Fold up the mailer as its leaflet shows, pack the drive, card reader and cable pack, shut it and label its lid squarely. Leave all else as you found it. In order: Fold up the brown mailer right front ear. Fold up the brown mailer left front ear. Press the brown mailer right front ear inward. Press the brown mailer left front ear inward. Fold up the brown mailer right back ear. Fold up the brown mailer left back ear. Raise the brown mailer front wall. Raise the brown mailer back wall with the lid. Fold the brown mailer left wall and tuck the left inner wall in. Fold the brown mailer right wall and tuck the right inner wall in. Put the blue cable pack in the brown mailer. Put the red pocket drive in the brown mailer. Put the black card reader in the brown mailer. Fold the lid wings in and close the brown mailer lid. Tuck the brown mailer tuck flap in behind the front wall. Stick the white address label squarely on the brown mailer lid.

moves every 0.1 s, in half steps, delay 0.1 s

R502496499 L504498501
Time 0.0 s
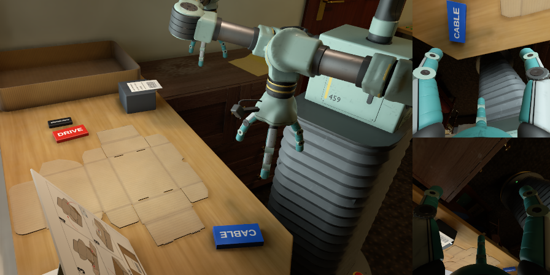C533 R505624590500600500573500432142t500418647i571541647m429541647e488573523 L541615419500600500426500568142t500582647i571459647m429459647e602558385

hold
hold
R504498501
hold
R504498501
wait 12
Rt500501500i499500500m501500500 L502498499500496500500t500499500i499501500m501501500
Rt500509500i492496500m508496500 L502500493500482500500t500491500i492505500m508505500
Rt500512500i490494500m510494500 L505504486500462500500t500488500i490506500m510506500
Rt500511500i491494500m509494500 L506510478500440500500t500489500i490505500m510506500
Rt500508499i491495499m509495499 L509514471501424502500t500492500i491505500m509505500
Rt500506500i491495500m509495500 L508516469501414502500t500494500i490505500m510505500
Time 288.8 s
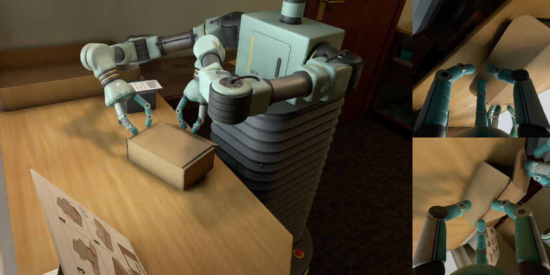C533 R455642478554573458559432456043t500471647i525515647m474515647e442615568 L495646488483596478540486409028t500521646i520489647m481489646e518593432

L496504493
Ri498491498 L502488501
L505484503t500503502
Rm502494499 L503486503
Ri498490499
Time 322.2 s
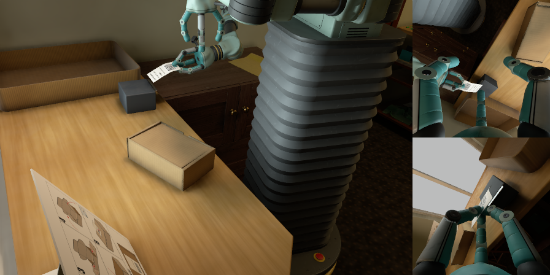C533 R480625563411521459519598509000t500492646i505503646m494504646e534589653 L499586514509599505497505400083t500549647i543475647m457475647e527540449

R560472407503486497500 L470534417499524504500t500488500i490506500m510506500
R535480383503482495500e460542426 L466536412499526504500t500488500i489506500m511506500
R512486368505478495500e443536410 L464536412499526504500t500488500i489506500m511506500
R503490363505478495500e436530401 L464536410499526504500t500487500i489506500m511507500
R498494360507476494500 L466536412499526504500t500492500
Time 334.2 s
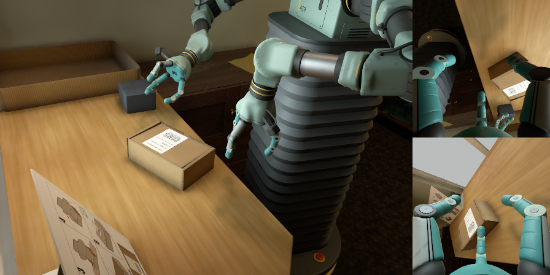C533 R465625509442538428524593529083t500450647i543525646m457525647e505583619 L530624437488599509432499427104t500560647i552470647m448470647e596552396

hold
hold
hold
hold
hold
R503496503
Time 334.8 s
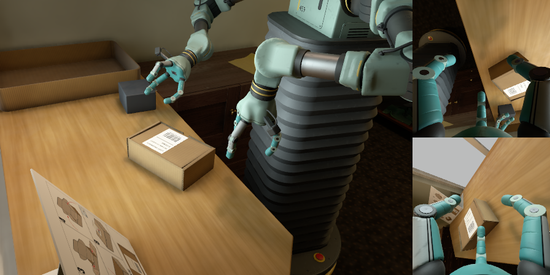C533 R465625509442538428524593529083t500450647i543525646m457525647e505583619 L531624437489599509432499427104t500560647i552470647m448470647e597552396

hold
hold
hold
hold
hold
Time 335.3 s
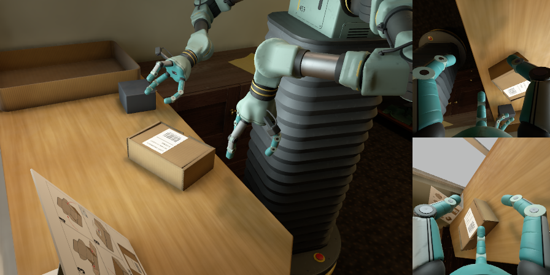C533 R465625509442538428524593529083t500450647i543525646m457525647e505583619 L531624437489599509432499427104t500560647i552470647m448470647e597552396

hold
hold
hold
hold
hold
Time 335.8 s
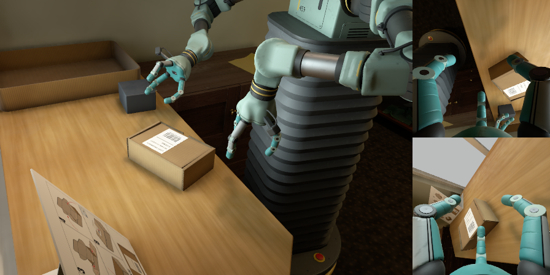C533 R465625509442538428524593529083t500450647i543525646m457525647e505583619 L531624437489599509432499427104t500560647i552470647m448470647e597552396

done
